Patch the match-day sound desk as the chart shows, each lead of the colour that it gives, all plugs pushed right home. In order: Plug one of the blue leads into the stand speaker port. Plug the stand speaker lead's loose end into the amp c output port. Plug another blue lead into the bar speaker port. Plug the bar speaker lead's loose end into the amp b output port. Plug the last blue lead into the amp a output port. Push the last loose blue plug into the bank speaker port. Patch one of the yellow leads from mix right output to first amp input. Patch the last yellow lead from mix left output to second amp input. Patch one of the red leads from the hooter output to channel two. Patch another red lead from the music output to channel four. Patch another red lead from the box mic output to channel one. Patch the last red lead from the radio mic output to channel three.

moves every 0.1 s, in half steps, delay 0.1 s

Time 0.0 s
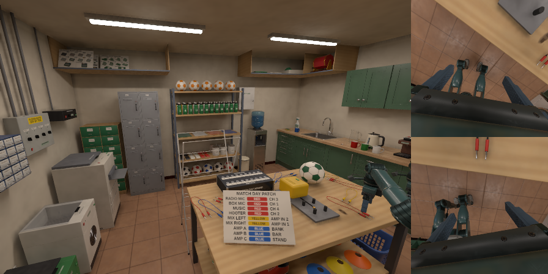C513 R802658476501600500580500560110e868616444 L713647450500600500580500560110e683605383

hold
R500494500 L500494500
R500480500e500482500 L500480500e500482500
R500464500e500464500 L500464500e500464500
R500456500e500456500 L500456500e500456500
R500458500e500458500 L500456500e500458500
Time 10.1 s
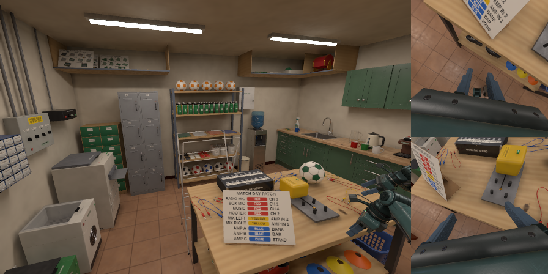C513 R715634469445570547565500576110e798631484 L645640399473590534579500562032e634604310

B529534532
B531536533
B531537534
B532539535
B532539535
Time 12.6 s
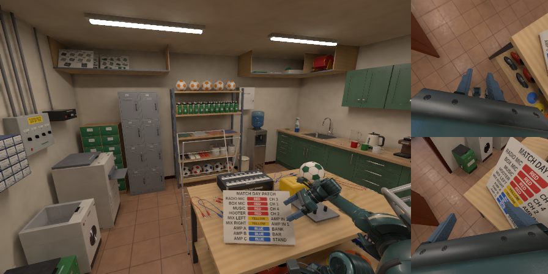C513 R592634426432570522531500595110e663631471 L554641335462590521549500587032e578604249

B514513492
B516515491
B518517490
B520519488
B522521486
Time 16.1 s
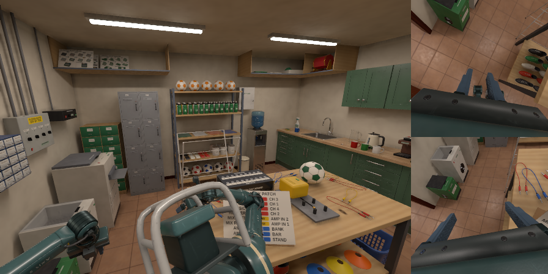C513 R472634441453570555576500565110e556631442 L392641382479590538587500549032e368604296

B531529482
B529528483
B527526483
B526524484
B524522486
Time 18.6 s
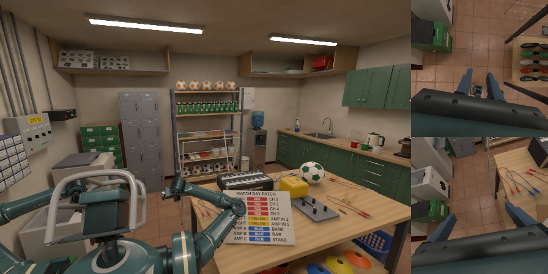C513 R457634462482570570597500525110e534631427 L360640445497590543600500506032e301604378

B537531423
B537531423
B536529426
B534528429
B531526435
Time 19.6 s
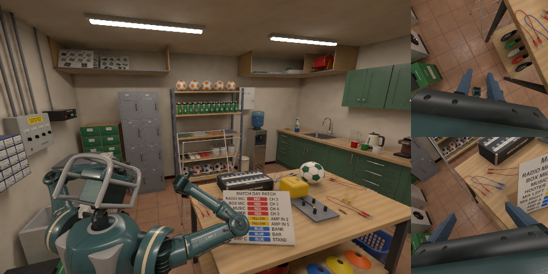C513 R478634468515570570598500478110e531631402 L383641496517590540592500460032e301604463

B504504492
hold
hold
hold
hold
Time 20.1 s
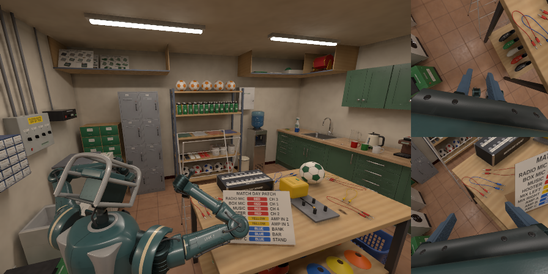C513 R479634468516570570597500477110e530631401 L385640497518590540591500459032e301604466

hold
hold
hold
B502502496
B505505489
B510509479
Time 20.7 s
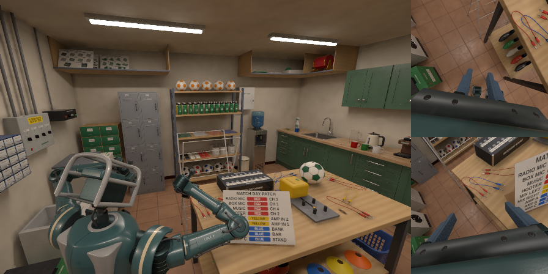C513 R480634468517570570597500476110e530631400 L386640499518590539590500457032e302604468

B514513470
B518517463
B522520455
B525523447
B528526441
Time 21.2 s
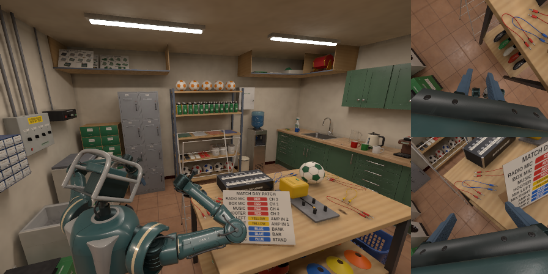C513 R486634467528570566592500461110e525631393 L398640513524590536583500444032e311604496

B531528436
B534529431
B536531427
B538533424
B539534420
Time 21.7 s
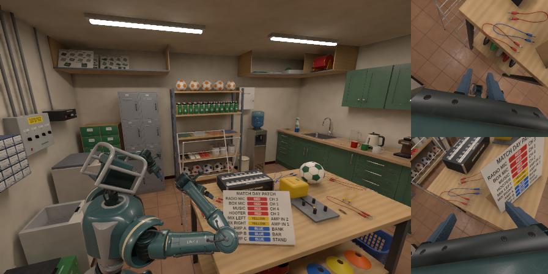C513 R498634465545570556578500437110e515631383 L425640532533590528565500424032e336604539

B539533420
B539533420
B539534421
B538533422
B537531426
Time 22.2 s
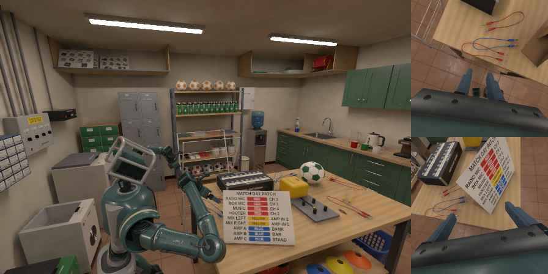C513 R509634458560570540555500417110e501631374 L460641545540590517538500408032e378604578

B535530430
B532529434
B529526439
B526523446
B522520453
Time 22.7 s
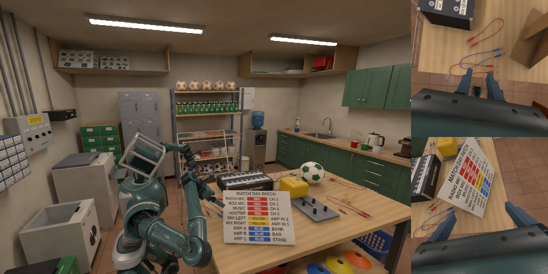C513 R517634451568570524533500406110e488631371 L491640546543590506515500401032e419604599

B518517461
B515514468
B511511477
B506506486
hold
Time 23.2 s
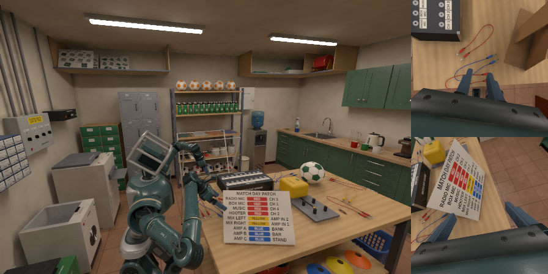C513 R520634447570570517523500403110e482631371 L504641545543590502504500400032e438604605

hold
hold
hold
hold
hold
L500508498492490501500
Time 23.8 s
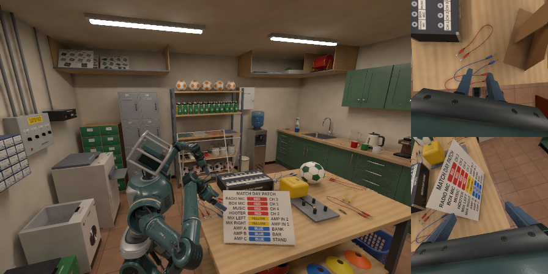C513 R519634446570570517523500403110e482631371 L504640544543590502504500400032e438604605

L503518496484480500500
L503530492476468501500
L504540488466456501500
L506546489459448503500
L506548489455446504500
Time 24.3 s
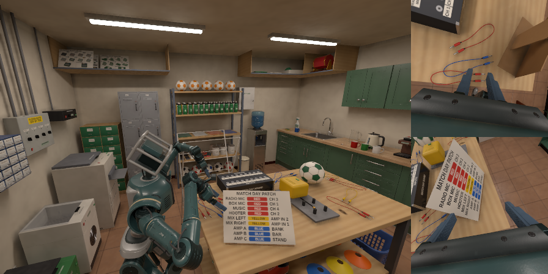C513 R519634446570570517523500403110e482631371 L505648542543590494532478408032e438610607

L506548487455446506500e492524511
L504548486457448508500e493520509
L504548486456446512500
L506548487456444514500
L506548487456446514500
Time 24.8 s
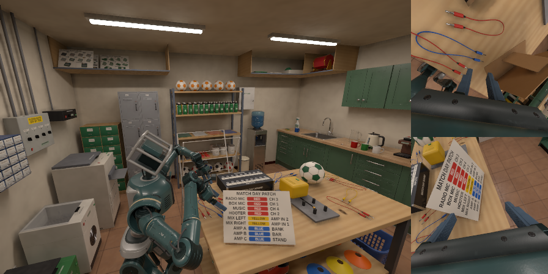C513 R519634446570570517523500403110e482631371 L506661539543588478574452452032e437617610

L506546489457450517500
L504548488457450519500
L506548489457448521500
L506546487457450522500e497522506
L506546489458452525500e499518504
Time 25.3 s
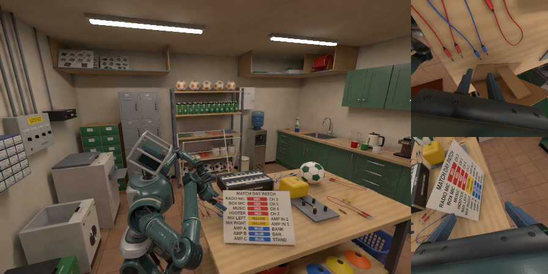C513 R519634446570570517523500403110e482631371 L508675535542583463591460514032e436624612

L508546489458452527500e504516501
L511548489458452529500e506520503
L517552492467462524500
L525554495478474517500
L523548495487486510500
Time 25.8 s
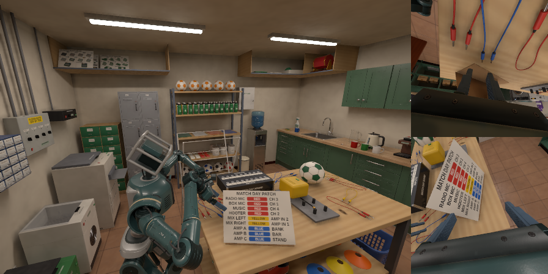C513 R519634446570570517523500403110e482631371 L511689532540578451581495558032e440630612

L519536496496494503500
L508518499
L502506500
hold
hold
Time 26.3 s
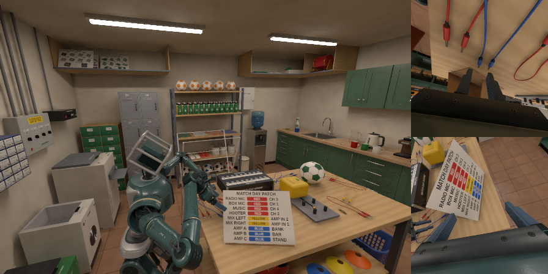C513 R519634446570570517523500403110e482631371 L515695532540577450578500562032e443631611

hold
L507508491500498500500
L515518482
L524530475500496500500
L528536469500494500500
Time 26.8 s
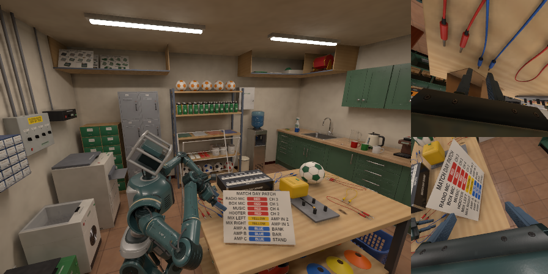C513 R519634446570570516523500403110e482631371 L518699528541577451577500564032e448632609

L529540465500494500500
L529540465500494498500e548514472
L522536475e538516475
L512530485e522516485
L507524495e513514490
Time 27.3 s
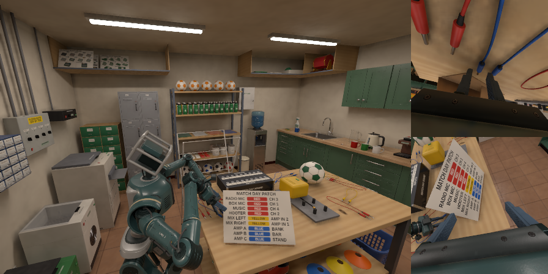C513 R519634446570570516523500403110e482632371 L524709520543577452575500566032e460636602

L502520498
L500518498
L502512498
hold
L500504500500500502468
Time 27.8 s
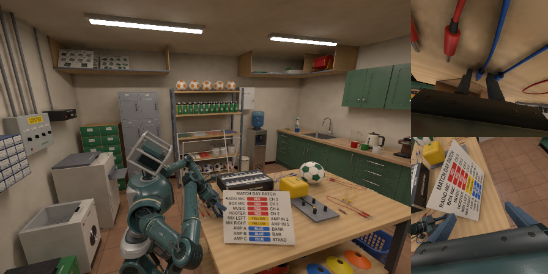C513 R519634446570570517523500403110e482631371 L524713520543576452575500566032e461638601

hold
hold
hold
hold
hold
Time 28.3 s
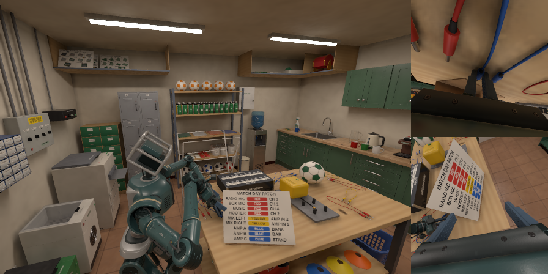C513 R519634446570570517523500403110e482632371 L525713520543577452575500566013e461638601

hold
L500504500
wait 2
L500498500
L498488502
L498472502
L498458502
L497444506
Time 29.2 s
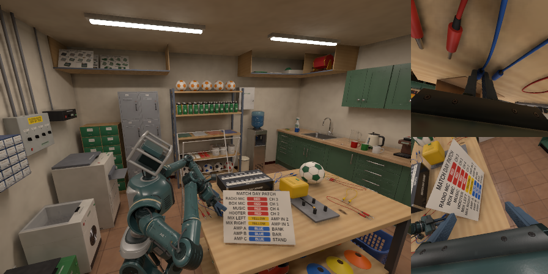C513 R519634446570570517523500403110e482632371 L524709520542577452575500566013e459635602

L495432509e478462511
L490428515502500498500e472462514
L488428517504502497500e468468516
L487426522509508491500e464470515
L486420526516512486500
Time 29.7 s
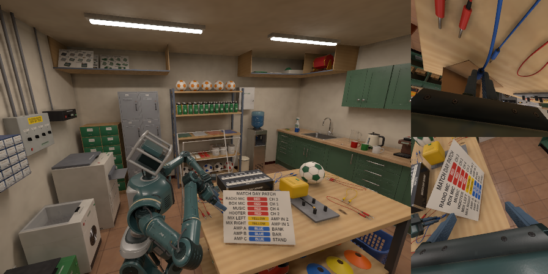C513 R519634446570570517523500403110e482631371 L522690524544577453576497565013e451626606

L486420528524516483500
L486420530531520480500
L486418532535522476500
L485422536538524475500e463472507
L485422538539524477500e463470505
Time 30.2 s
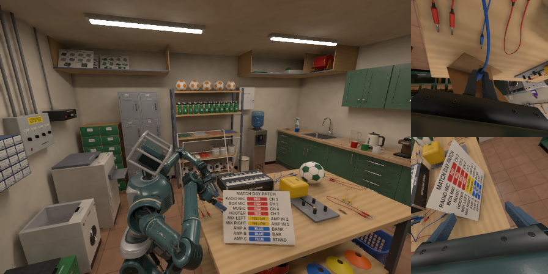C513 R519634446570570517523500403110e482631371 L517667533552578466582465546013e440618610

L483426538539524481500
L483430538539522483500
L483432538539522483500
L483432538538522485500
L483428540540522487500
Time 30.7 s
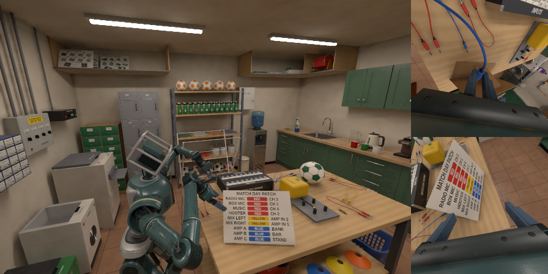C513 R519634446570570517523500403110e482631371 L513647543561577483579440509013e431614611

L480426542544522488500
L480424544546522488500e474480499
L480424544546522490500e476478497
L480424544545522492500e482482496
L482424542547520494500e487480494
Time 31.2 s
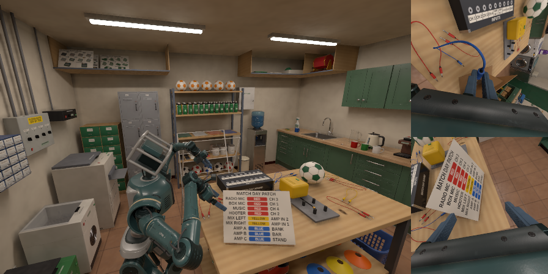C513 R519634446570570517523500403110e482631371 L507626555568573501569436466013e425610611

L483422538547520496500e489476490
L483420534547520496500e493476489
L484420532547520498500e503480490
L484420532546518500500e508478489
L486422532546516502500e504472484
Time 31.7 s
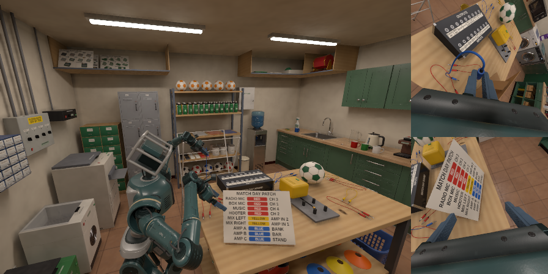C513 R519634446570570517523500403110e482631371 L502604565572567519557458430013e424604608

L486424528546516504500e498470484
L486428526542514504500
L487436524538512503500
L489448521532510504500
L494462515522506503500
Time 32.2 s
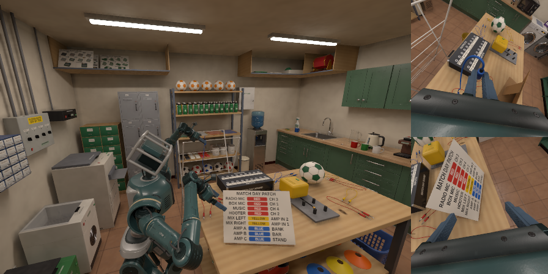C513 R519634446570570517523500403110e482631371 L498585573573559534547491412013e423597604

L497476508514504502500
L499488504
L500496500502500498500
L500500500
hold
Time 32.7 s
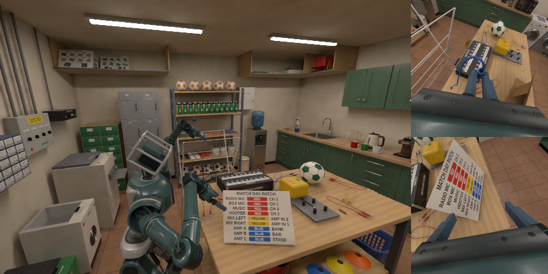C513 R519634446570570517523500403110e482631371 L498580574574556537545500411013e423596603

hold
hold
hold
hold
hold
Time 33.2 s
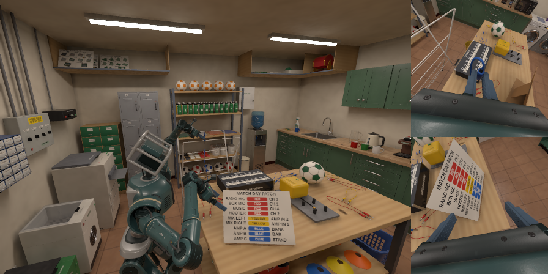C513 R519634446570570517523500403110e482631371 L498580575574556537545500411013e423596603

hold
hold
hold
hold
hold
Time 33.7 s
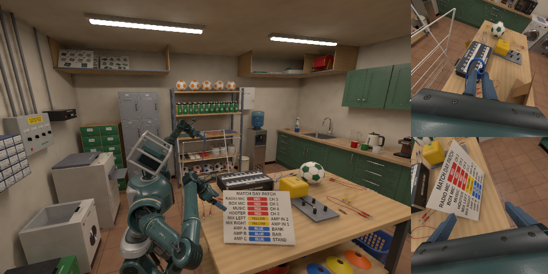C513 R519634446570570517523500403110e482631371 L498581575574556537545500411013e423596603

hold
hold
hold
hold
hold
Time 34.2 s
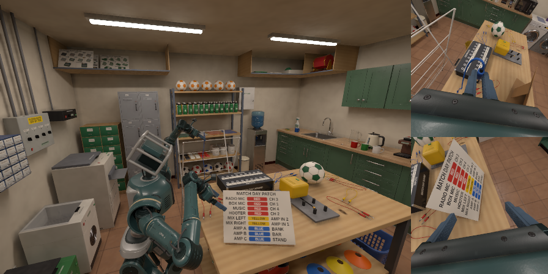C513 R519634446570570517523500403110e482631371 L498581575574556537545500411013e423596603

hold
hold
hold
hold
hold
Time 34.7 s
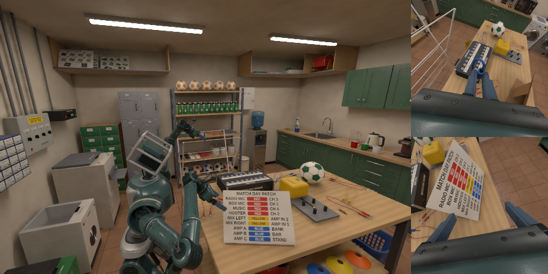C513 R519634446570570517523500403110e482631371 L498581575574556537545500411013e423596603

hold
hold
hold
hold
hold
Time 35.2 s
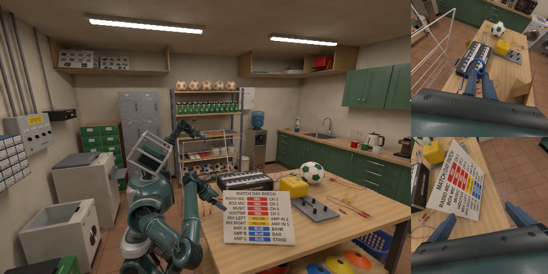C513 R519634446570570517523500403110e482631371 L498581575574556537545500411013e423596603

hold
hold
hold
hold
hold
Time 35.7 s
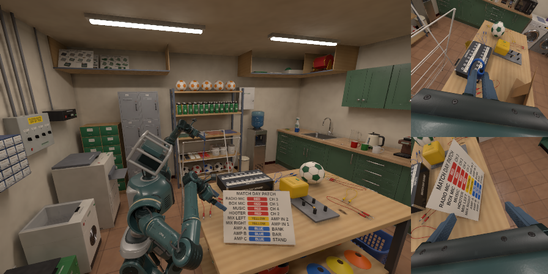C513 R519634446570570517523500403110e482631371 L498581575574556537545500411013e423596603

hold
hold
hold
hold
hold
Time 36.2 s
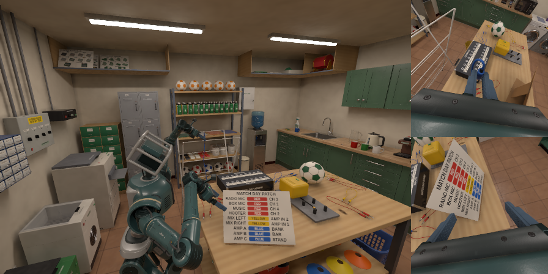C513 R519634446570570517523500403110e482631371 L498581575574556537545500411013e423596603

hold
hold
hold
hold
hold
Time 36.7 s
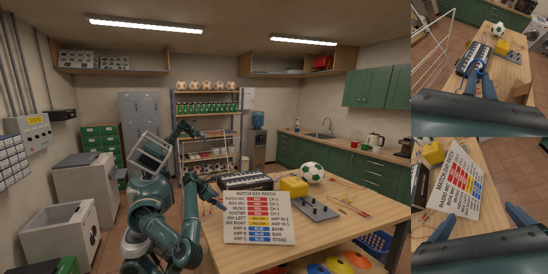C513 R519634446570570517523500403110e482631371 L498581575574556537545500411013e423596603

hold
hold
hold
hold
hold
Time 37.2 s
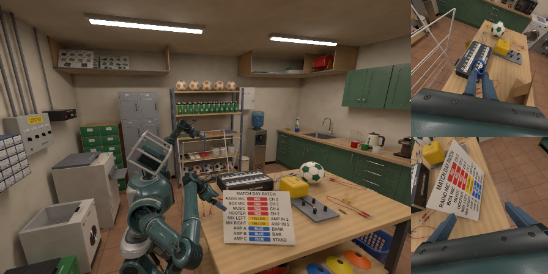C513 R519634446570570517523500403110e482631371 L498581575574556537545500411013e423596603

hold
hold
hold
hold
hold
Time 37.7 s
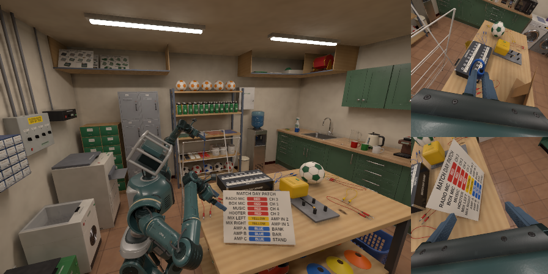C513 R519634446570570517523500403110e482631371 L498581575574556537545500411013e423596603

hold
hold
hold
hold
hold
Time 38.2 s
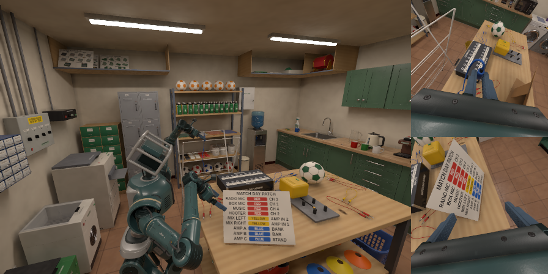C513 R519634446570570517523500403110e482631371 L498581575574556537545500411013e423596603

hold
hold
hold
hold
hold
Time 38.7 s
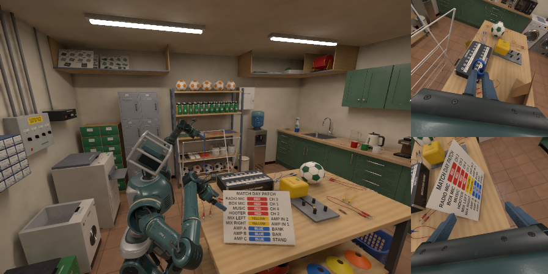C513 R519634446570570517523500403110e482631371 L498581575574556537545500411013e423596603

hold
hold
hold
hold
hold
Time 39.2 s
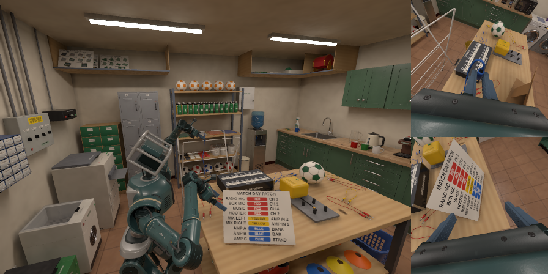C513 R519634446570570517523500403110e482631371 L498581575574556537545500411013e423596603

hold
hold
hold
hold
hold
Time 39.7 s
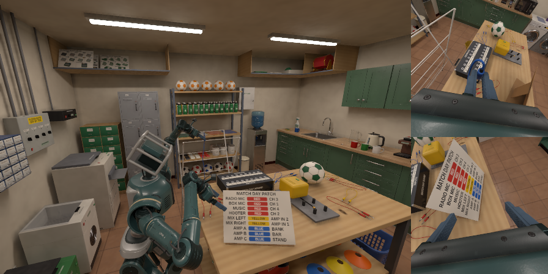C513 R519634446570570517523500403110e482631371 L498581575574556537545500411013e423596603

hold
hold
hold
hold
hold
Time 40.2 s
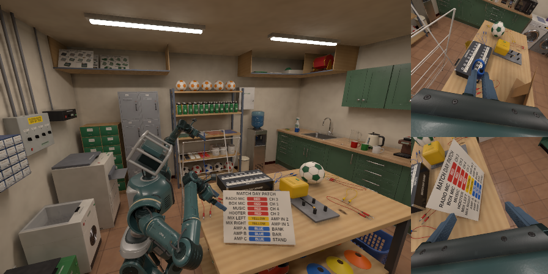C513 R519634446570570517523500403110e482631371 L498581575574556537545500411013e423596603

hold
hold
hold
hold
hold
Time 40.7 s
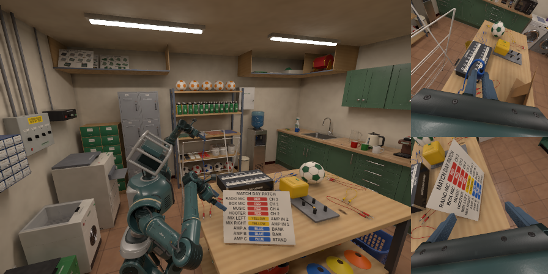C513 R519634446570570517523500403110e482631371 L498581575574556537545500411013e423596603

hold
hold
hold
hold
hold
